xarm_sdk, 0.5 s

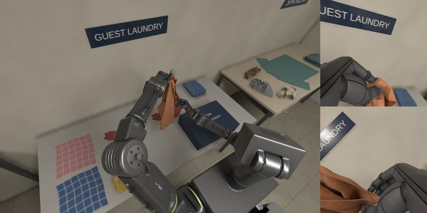R 581 -125 382, 65 76 0, 76 -65 -1, 19, tips 13 22 104, 17 54 105, 3 53 105, -11 51 102, -23 58 92. L 563 -41 632, 6 -82 -57, -100 -8 0, 0, tips 15 -40 103, 20 -48 107, 2 -41 105, -10 -38 103, -23 -40 91. Base. Camera 86 314 1116, 54 -34 -77, -49 -87 5
right.set_servo_cartesian([580.7, -124.6, 382.0, -73.8, -89.5, -56.4])
right.set_gripper_position(197)
right.move_thumb(12.9, 22.4, 104.2)
right.move_index(17.4, 54.3, 105.1)
right.move_middle(3.3, 53.0, 104.9)
right.move_ring(-10.5, 50.8, 102.5)
right.move_little(-23.2, 57.8, 92.2)
left.set_servo_cartesian([563.4, -40.5, 631.6, 179.8, -55.3, -85.3])
left.set_gripper_position(0)
left.move_thumb(15.2, -40.1, 102.8)
left.move_index(20.0, -48.4, 107.2)
left.move_middle(2.4, -41.0, 105.1)
left.move_ring(-10.5, -37.9, 102.5)
left.move_little(-22.7, -40.3, 91.3)
base.move(0.0, 0.0, 0.0)

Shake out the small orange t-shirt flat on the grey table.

right.set_gripper_position(54)
right.move_thumb(13.0, 29.3, 104.2)
right.move_index(17.4, 46.8, 105.2)
right.move_middle(3.3, 44.5, 105.0)
right.move_ring(-10.6, 39.4, 102.6)
right.move_little(-23.4, 46.5, 92.2)
left.set_servo_cartesian([563.4, -40.4, 631.7, 179.8, -55.2, -85.3])
left.move_thumb(20.5, -76.7, 73.4)
left.move_index(13.0, -14.4, 88.2)
left.move_middle(5.0, -28.2, 97.2)
left.move_ring(-10.5, -38.3, 102.5)
left.move_little(-22.6, -40.2, 91.2)
